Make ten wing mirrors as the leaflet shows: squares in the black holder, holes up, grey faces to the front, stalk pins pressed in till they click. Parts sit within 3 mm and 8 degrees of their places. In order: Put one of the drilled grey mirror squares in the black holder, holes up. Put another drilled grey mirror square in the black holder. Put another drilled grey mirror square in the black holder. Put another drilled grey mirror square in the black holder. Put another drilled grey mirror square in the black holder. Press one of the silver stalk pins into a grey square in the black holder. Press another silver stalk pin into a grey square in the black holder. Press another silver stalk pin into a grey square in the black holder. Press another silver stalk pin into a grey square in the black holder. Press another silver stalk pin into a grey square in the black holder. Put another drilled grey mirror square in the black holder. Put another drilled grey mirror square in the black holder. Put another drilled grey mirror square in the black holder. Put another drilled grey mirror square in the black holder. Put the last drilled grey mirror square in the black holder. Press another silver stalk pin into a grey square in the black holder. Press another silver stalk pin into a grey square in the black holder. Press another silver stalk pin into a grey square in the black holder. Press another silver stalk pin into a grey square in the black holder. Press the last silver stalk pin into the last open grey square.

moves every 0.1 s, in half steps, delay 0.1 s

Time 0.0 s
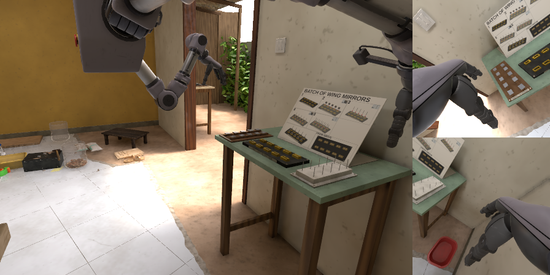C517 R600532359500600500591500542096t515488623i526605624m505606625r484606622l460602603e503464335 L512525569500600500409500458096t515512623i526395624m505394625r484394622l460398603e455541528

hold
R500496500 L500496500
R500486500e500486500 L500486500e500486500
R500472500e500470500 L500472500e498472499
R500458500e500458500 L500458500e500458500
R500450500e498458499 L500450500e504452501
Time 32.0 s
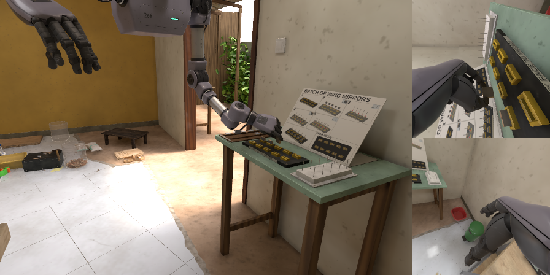C517 R433500374507598516589501454096t515488623i526605624m505606625r484606622l460602603e350429425 L584581509576557533449518584010t514472624i522437625m505455563r488457555l472460551e493520569

hold
Lt504489497
L500500500
hold
L500506500
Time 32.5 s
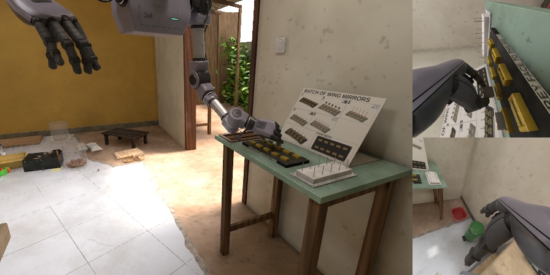C517 R433500374507598517589501454096t515488623i526605624m505606625r484606622l460602603e350429425 L585582509578553534451519585010t516471624i522437626m505455563r488457555l472460551e493520569

L500512500
L500518500t501490497
L500520500
L499516502
hold
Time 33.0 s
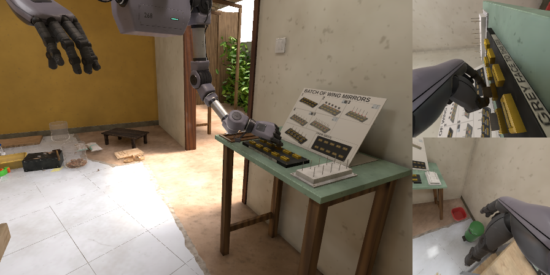C517 R433500374507598517589501454096t515488623i526605624m505606625r484606622l460602603e350429425 L585586509578553534451519585011t515472624i522437626m505455563r488457555l472460551e495520568

L500502500
hold
Lt501492498i499509497
Lt501497499i500503499
Lt500501500i500499500
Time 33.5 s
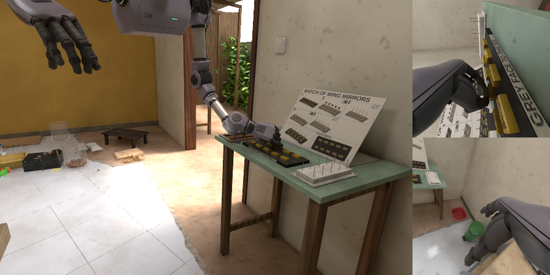C517 R433500374507598517589501454096t515488623i526605624m505606625r484606622l460602603e350429425 L585587509578553534451519585011t515472624i522437626m505455563r488457555l472460551e495520567

hold
Lt500501500i500499500
hold
Lt500503500i500498500
Li500497500
Lm500500501r500501501l500500501
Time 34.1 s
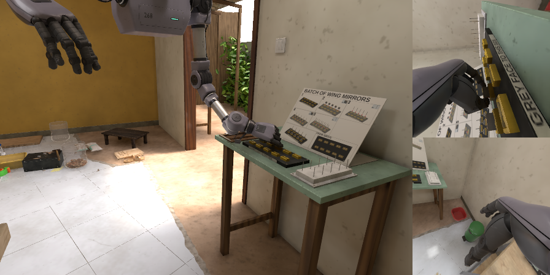C517 R433500374507598517589501454096t515488623i526605624m505606625r484606622l460602603e350429425 L585587509578553534451519585015t515475624i522434626m505455563r488457555l472460551e495520568

Li500497500m500501505r500501505l500501504
L500498500m500501506r500502507l501503505
L502484501497500508500i500499500m500500506r500502507l501502506
L502468501493500515500t500500501m500500506r500501505l500501505
L502456507489500524500m500500505r500501503
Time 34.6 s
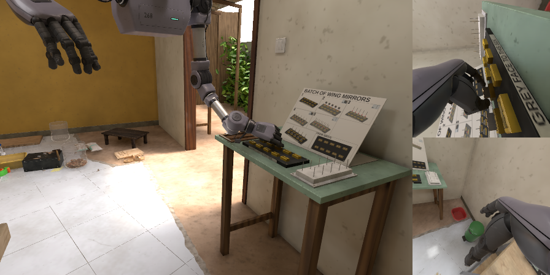C517 R433500374507598517589501454096t515488623i526605624m505606625r484606622l460602603e350429425 L585585509576556533450518585018t515476624i522431626m505456569r489460563l473463557e494520570

L503450512487500530500t500501501i500499500r500500502
L504456528486500535500t500503500i500497500m500500502
L501472544486500535500r500500501
L499488557486500535500
L500498566485500536500
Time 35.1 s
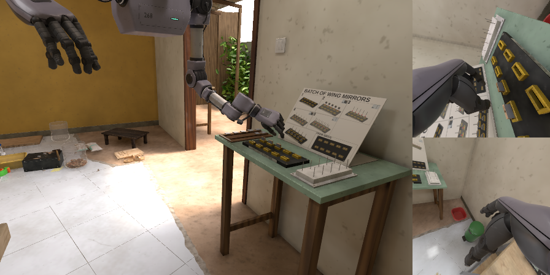C517 R433500374507598517589501454096t515488623i526605624m505606625r484606622l460602603e350429425 L584576515557579523446515583022t515479625i523428626m505456574r489460566l473462559e489519579

L499502570486500537500
L499502570486500537500
L499504570485500536500
L501504571485502536500
L501504571486502537500
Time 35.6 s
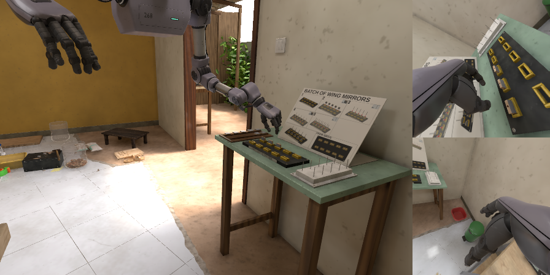C517 R433500374507598517589501454096t515488623i526605624m505606625r484606622l460602603e350429425 L583577533529595510443508582022t515479624i523428626m505456574r489460566l473462559e500510603

L500502568486500537500
L500504568485500536500
L501504571483500538500
L500504568486500537500
L500506566487500536500
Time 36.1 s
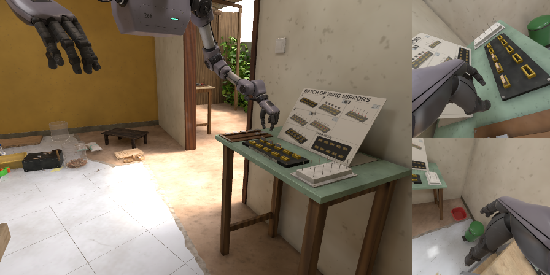C517 R433500374507598517589501454096t515488623i526605624m505606625r484606622l460602603e350429425 L581578549500600498443502582022t515479624i523428626m505456574r489460566l473462559e515495620

L501506564487500533500
L502506560487500530500
L503506555488500531500
L502514552487500533500
L504520544486502535500
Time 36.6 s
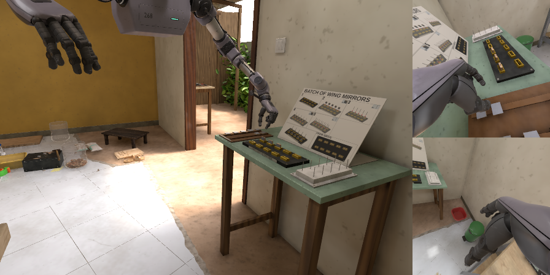C517 R433500374507598517589501454096t515488623i526605624m505606625r484606622l460602603e350429425 L580580566469594486443494582022t515479624i523428626m505456574r489460566l473462559e534478624

L502528527487502530500
L500528510490500523500
L496520502495500514500
hold
hold
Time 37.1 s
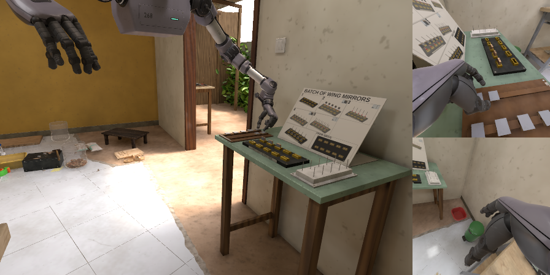C517 R433500374507598516589501454096t515488623i526605624m505606625r484606622l460602603e350429425 L580585570452585477445491583022t515479624i523428626m505456574r489460566l473462559e535487615

hold
L494514495t500498500i500503500
L486528492t501494499i500505499m500500499r500500499
L480534490t500498500i500502500m500501500r500500501
L483530492t500496500i500503500r500500501
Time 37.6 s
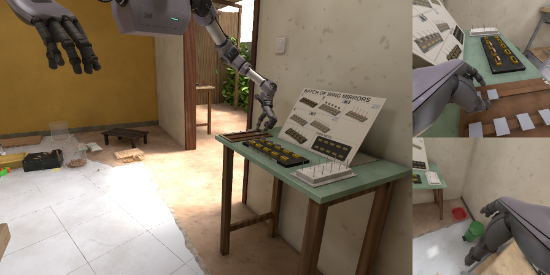C517 R433500374507598517589501454096t515488623i526605624m505606625r484606622l460602603e350429425 L578588570452585478445491583019t515477624i522430626m505456574r489460566l473462559e534489614

L491518495t500497500i500504500m500500501
Lt500496500i500505500
Lt500496500i500505500r500500499
L500500500500502500500t500496500i500505500
L500500500t500498499i500503499m500500499
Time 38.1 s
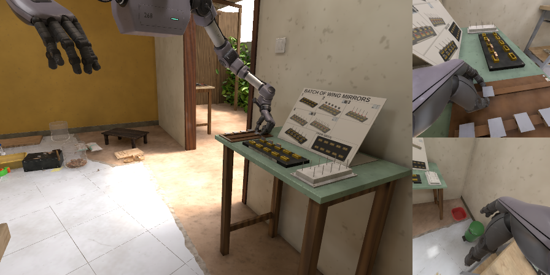C517 R433500374507598517589501454096t515488623i526605624m505606625r484606622l460602603e350429425 L576592569452585478445491583012t515473624i522435626m505457575r489460567l473462559e533493611

Lt501494498i500506497m500500497r500500498l500500499
L499496502501500498500t501489497i499510496r500500497l500500497
L500480503505500491500m500500497r500500497
L500464500506498482500m500500497r500500497
L500452490511498473500m500500497r500500497l500500498
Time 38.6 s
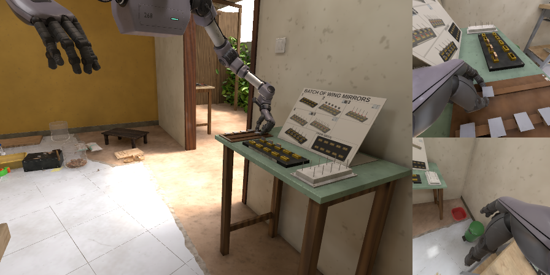C517 R433500374507598517589501454096t515488623i526605624m505606625r484606622l460602603e350429425 L576590569454586479446491584010t514471624i522437625m505456572r489460563l473462557e532490614

L498450476514498468500m500500497r500500497l500500498
L497462458512500469500m500500497r500500497l500500498
L502478446510500470500m500500497r500499497l500499498
L503488437510500470500
L507492432510498467500t503490498m500500497r500499498l500499498
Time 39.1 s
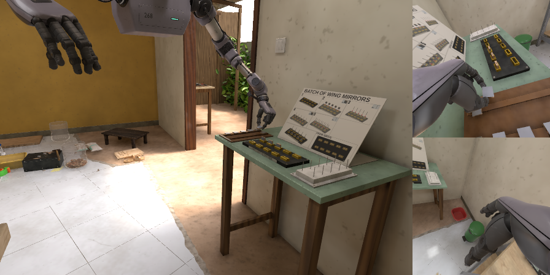C517 R433500374507598517589501454096t515488623i526605624m505606625r484606622l460602603e350429425 L577581562477597490444495582010t514471624i522437625m505456567r489460558l473462554e527481626

L509494426511498466500
L508496421514498463500
L511498420515498464500m500499498r500499499l500499499
L511500420517498462500
L511498420517498462500
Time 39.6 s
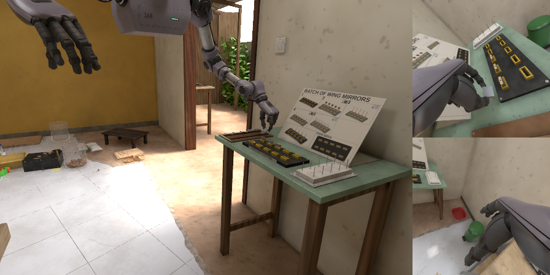C517 R433500374507598516589501454096t515488623i526605624m505606625r484606622l460602603e350429425 L582579541510599502443504582010t515471624i522437625m505456563r488458556l472461551e506505609

L508498421514498463500
L508500421515498464500
L510500419517498462500
L510498419515498464500
L510498422515498464500
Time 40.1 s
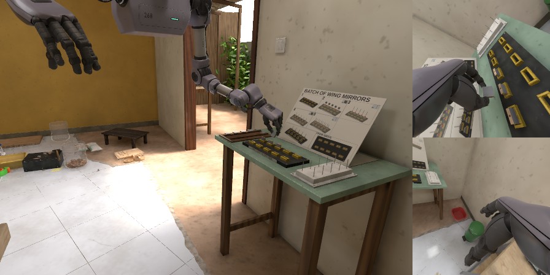C517 R433500374507598516589501454096t515488623i526605624m505606625r484606622l460602603e350429425 L586578521542589516444511582010t515471624i522437625m505455562r488458556l472460551e493518582

L510498422514500463500
L510500419515500461500
L510504425517500462500
L510512432515500464500
L508522448513500467500
